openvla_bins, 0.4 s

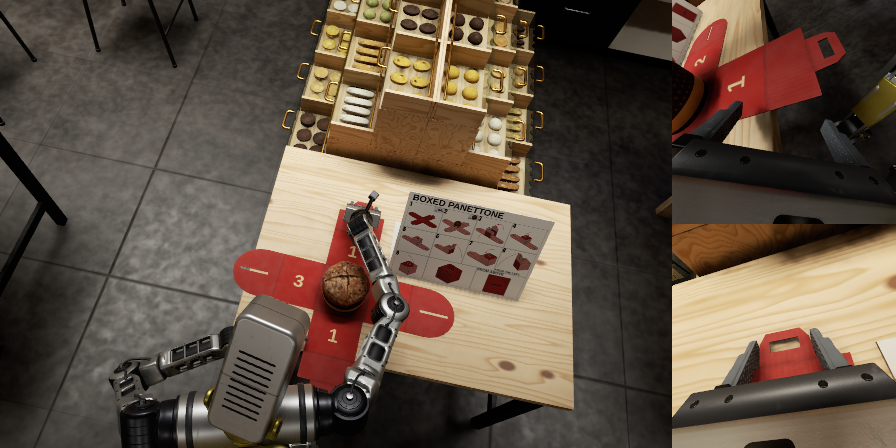R 92 -54 1759, 10 -30 95, 97 23 -3, 70. L -121 381 1529, 76 34 56, -46 88 9, 110. Base. Camera 1539, 8 -46 -88

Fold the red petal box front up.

128 121 111 128 128 128 161 129 129 128 128 128 128 255 128 128 128
